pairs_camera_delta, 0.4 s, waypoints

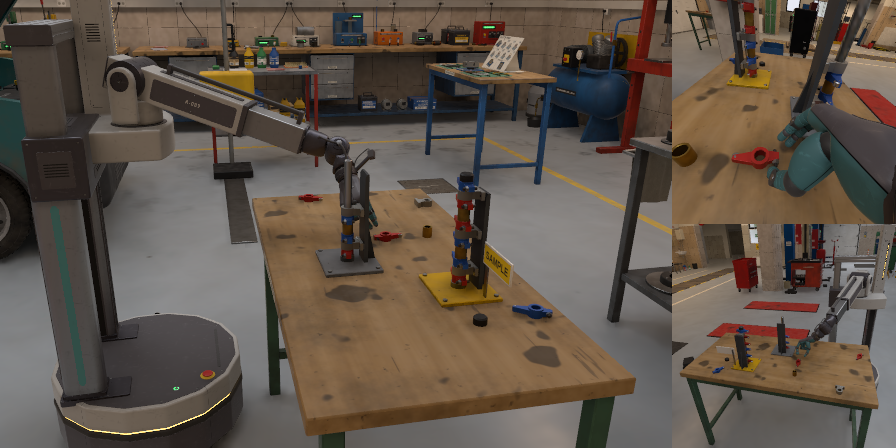R 102 -11 1724, 50 83 24, -12 34 -93, 40, tips 15 20 122, 23 75 123, 6 75 123, -9 32 79, -18 32 70. Base. Camera 637, 0 -94 -34

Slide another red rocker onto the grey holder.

position x=+32 y=+34 z=+3 grip=+5 thumb thumb_x=+0 thumb_y=-2 thumb_z=+0 index index_x=+0 index_y=+3 index_z=+0 middle middle_x=+0 middle_y=+3 middle_z=+0 ring ring_x=+0 ring_y=+0 ring_z=-2 little little_x=+1 little_y=+0 little_z=+0
